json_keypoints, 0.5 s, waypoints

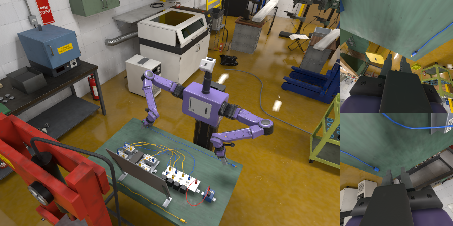R 430 -347 975, 5 -50 -87, 93 -30 22, 26. L 371 361 968, -1 47 -88, -95 -28 -14, 26. Base. Camera 1423 556 2244, -64 -42 -64, -56 83 2
{"right": {"points": [424.2, -288.0, 1078.7, 408.0, -340.6, 969.5, 451.2, -354.4, 979.6]}, "left": {"points": [372.2, 305.2, 1074.4, 349.5, 355.0, 965.2, 392.8, 367.7, 971.5]}, "base": [0.0, 0.0, 0.000]}

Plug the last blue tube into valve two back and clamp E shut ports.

{"right": {"points": [333.5, -302.0, 984.8, 312.4, -394.2, 907.4, 358.8, -393.7, 908.1]}, "left": {"points": [296.6, 311.5, 981.1, 267.4, 402.3, 904.8, 312.9, 405.8, 905.1]}}
